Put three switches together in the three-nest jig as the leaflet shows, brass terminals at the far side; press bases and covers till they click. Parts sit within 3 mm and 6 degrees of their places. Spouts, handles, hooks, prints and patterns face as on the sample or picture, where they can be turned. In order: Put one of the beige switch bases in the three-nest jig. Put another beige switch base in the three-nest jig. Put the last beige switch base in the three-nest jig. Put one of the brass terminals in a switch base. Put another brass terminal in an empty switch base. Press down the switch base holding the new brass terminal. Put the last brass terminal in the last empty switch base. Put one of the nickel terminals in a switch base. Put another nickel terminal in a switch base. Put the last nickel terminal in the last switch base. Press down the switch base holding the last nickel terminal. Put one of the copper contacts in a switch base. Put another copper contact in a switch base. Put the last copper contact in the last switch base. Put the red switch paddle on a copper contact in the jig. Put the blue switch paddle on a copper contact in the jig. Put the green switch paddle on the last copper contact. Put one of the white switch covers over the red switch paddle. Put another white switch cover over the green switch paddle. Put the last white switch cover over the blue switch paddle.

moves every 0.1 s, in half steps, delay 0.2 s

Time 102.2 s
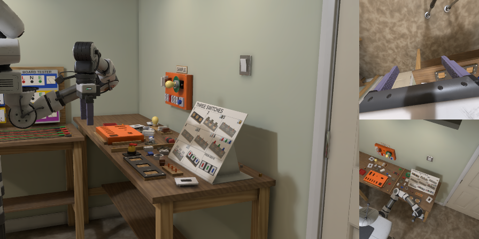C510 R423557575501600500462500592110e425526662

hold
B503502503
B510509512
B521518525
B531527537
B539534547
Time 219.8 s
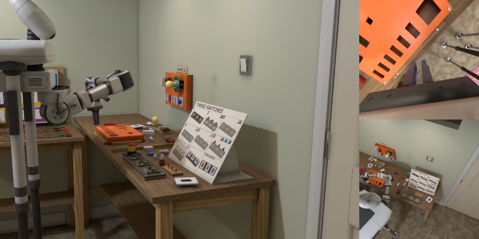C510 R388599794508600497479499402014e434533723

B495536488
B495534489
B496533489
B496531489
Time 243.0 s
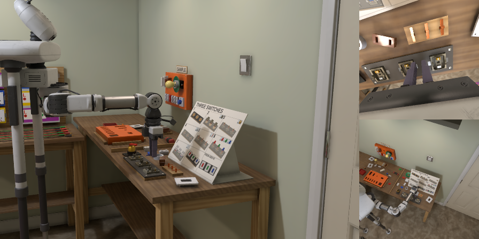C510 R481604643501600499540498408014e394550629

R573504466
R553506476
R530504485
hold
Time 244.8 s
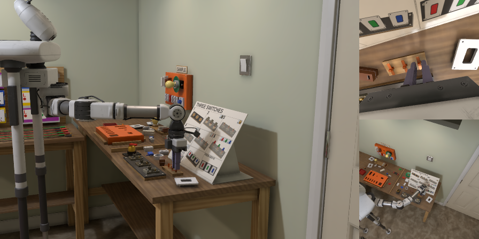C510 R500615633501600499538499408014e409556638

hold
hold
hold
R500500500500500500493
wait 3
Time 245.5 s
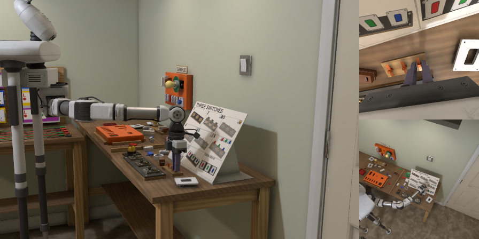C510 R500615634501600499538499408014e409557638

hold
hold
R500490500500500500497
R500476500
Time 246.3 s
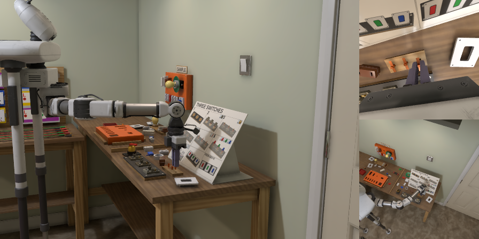C510 R498608633501600499538498408007e407553636

R413484481e415496451
R415500481
R432508486
R454516491
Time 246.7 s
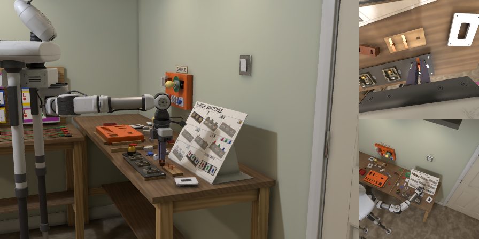C510 R481603630502600498539498408007e390550627

R476514495
hold
hold
hold
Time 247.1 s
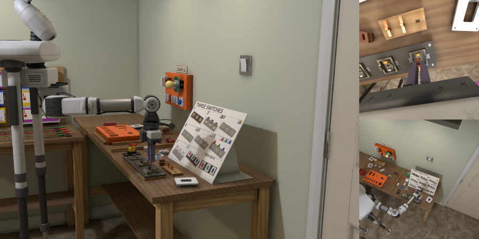C510 R475605628501600499539498408007e384551625

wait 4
R500516500
R500532500
R500534500502498500500
R500526500
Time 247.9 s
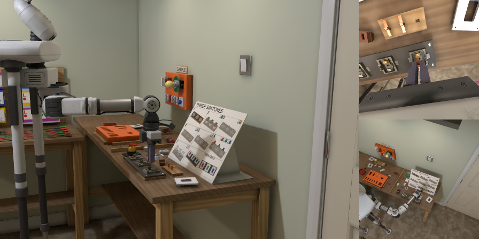C510 R475607628501600499539498408007e384553625

R500518500
R500516500
R500508500
hold
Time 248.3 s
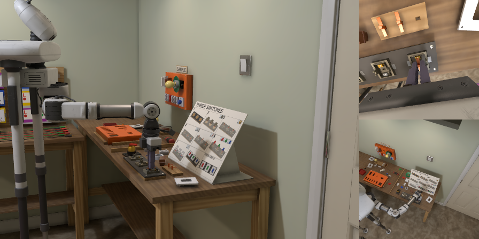C510 R475613628501600500540499408007e384555624

hold
hold
hold
R500500500500500500505
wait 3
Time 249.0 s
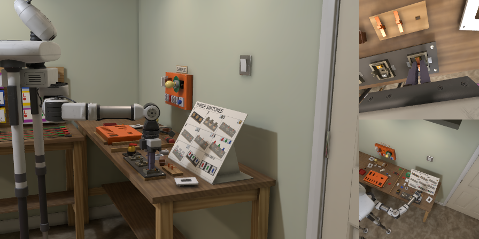C510 R475613628501600500540499408007e384555624

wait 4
R502490500
R504470502
R522456515
R549458536
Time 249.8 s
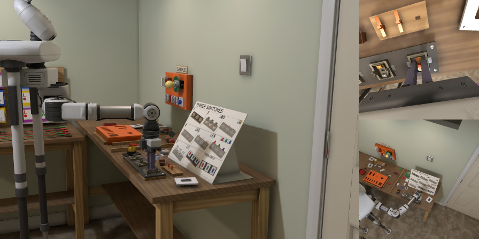C510 R475612628501600500540499408012e384554625

R574472554
R582488561
R572498552
R553504538498502500500
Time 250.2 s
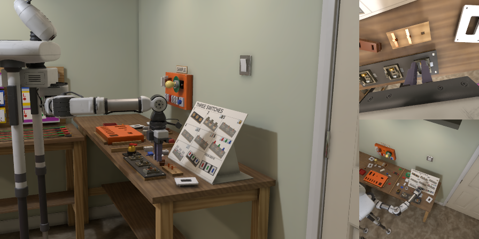C510 R486604636501600500540499408012e398551631

R531504521
hold
hold
R500500500
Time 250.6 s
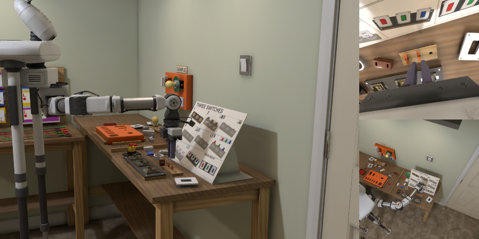C510 R496605643501600499539499408012e406551636

hold
hold
hold
hold
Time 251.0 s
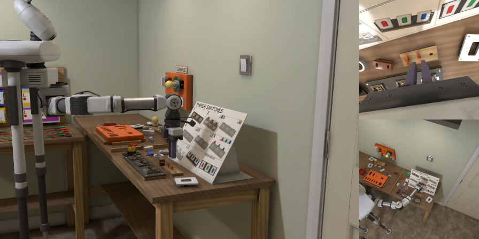C510 R496605643501600499539499408012e406551636

R500516500500500500503
R500532500
R500542500
R502540500
R502534502
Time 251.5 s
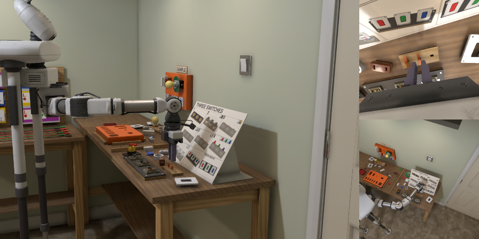C510 R496610643501600499539499408015e406554635

R500526500
hold
R500504500
hold
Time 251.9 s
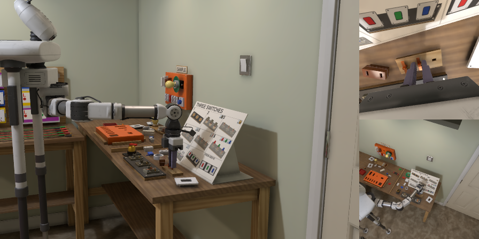C510 R496615643501600499539499408015e406556635

hold
hold
R500500500500500500492
hold
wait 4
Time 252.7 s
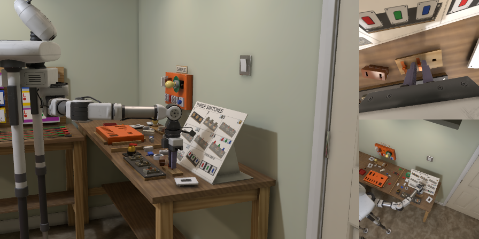C510 R496615643501600499539499408007e406556635

R498490500
R498470500500500500497
R484450503
R458438513
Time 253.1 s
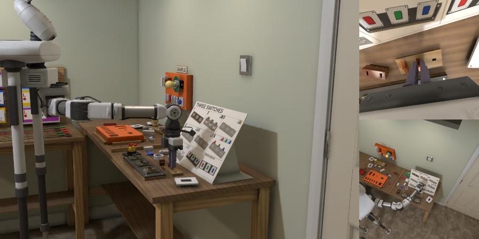C510 R496613643501600499539499408007e406555635

R427446520
R405466527
R397490529
R399502529
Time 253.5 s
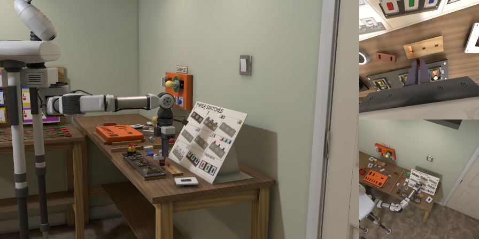C510 R483603647502600499539498408007e394549629

R415510523
R441514518e455512483
R468514511
hold
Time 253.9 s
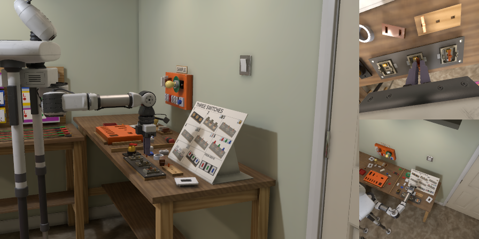C510 R466604652501600499539498408007e380549624

hold
R500502500
R500502500
hold
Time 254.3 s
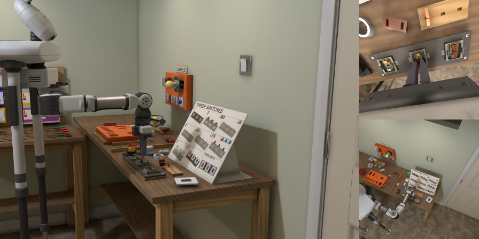C510 R465605653501600499539499408007e379550623

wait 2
R500516500
R500532500
R500534500
R500526500
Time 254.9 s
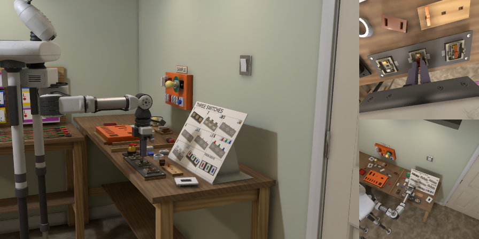C510 R465610653501600499539499408007e379551623

R500518500
R500514500
R500508500
R500504500
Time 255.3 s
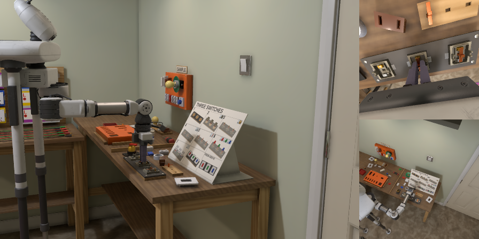C510 R465613653501600499539499408007e379553623

hold
hold
hold
R500502500500500500505
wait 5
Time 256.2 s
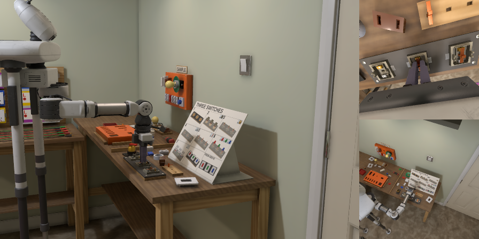C510 R465614653501600499539499408012e379554623

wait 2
R502488500
R504466500
R528454501
R566456500
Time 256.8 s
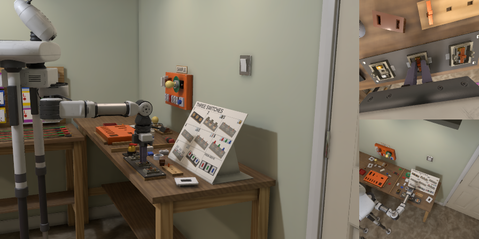C510 R465612653501600499539499408012e380552623

R598472499
R608490499
R594500499
R570504500
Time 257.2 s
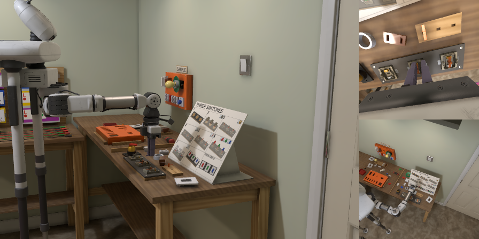C510 R482604652501600499539499408012e395550629

R542504499
R518504499
hold
hold
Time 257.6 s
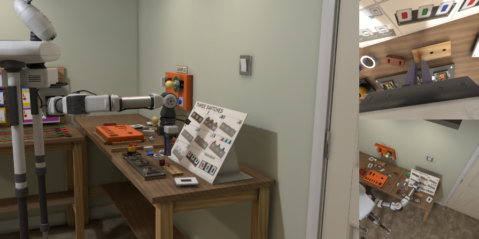C510 R492605652501600499539499408012e403550634

hold
hold
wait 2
R500516500502500500503
R502530502
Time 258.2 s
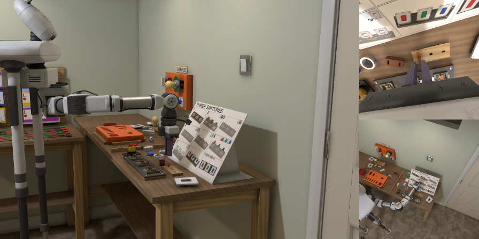C510 R492605652501600499539499408012e403550634

R502542500500500500500
R502540500
R500534500
R498526500
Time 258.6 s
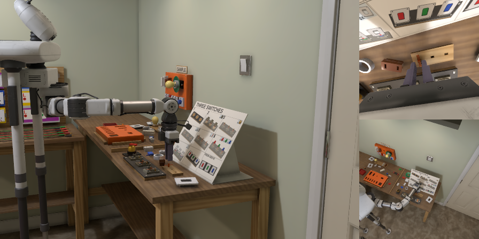C510 R492613652501600499539499408015e403554634

R500514500
R500504500
hold
hold
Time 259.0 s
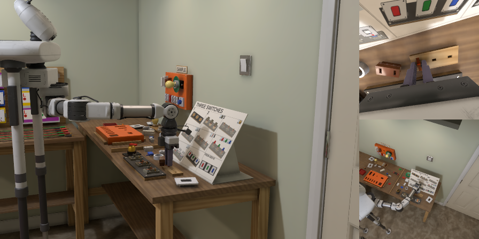C510 R492616652501600500539499408015e403556634

hold
R500500500500500500492
hold
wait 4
R500488500
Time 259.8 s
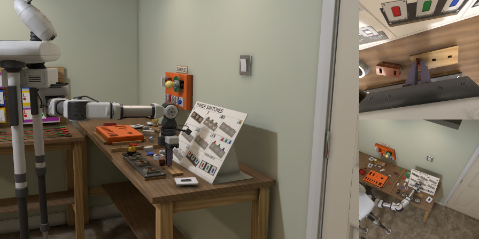C510 R492615652501600500539499408007e403556634

R498468500500500500497
R486450510
R461440525
R435446542
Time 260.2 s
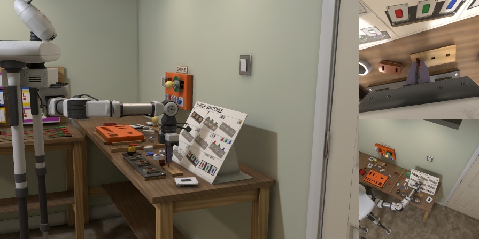C510 R491610653501600499539499408007e402553633

R416466551
R406488559
R404498561e445498474
R406502561
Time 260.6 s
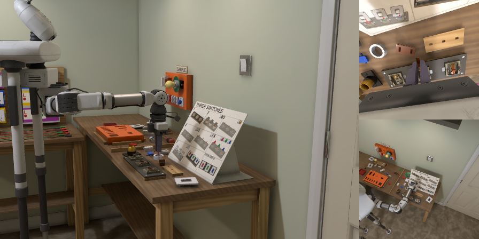C510 R476603663502600499539498408007e392547628

R410506557
R424512548
R447516534
R471516519
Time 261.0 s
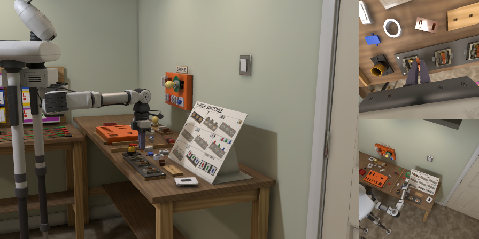C510 R457604675501600499539499408007e382547625

hold
hold
hold
hold
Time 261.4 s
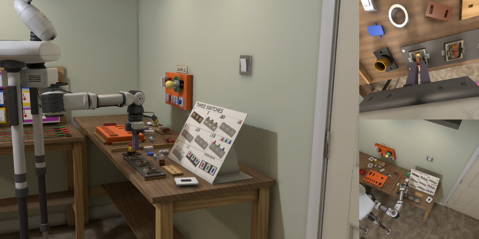C510 R454606677501600499539499408007e381548624

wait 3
R500516500
R498532500
R498534502
R500524500
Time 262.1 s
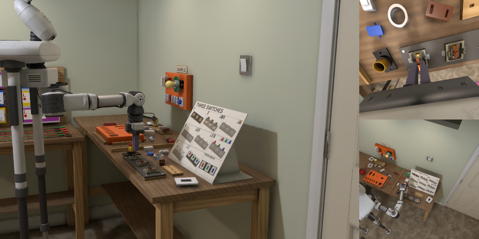C510 R454610677501600500539499408007e381549624

R500518500
R500516500
hold
hold
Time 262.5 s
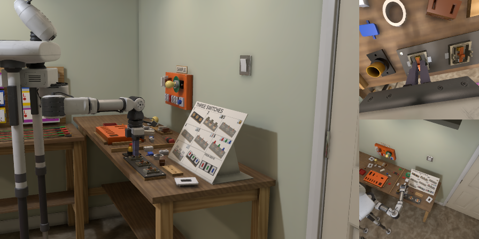C510 R454614677501600500539499408007e381551624

hold
hold
hold
R500502500500500500505
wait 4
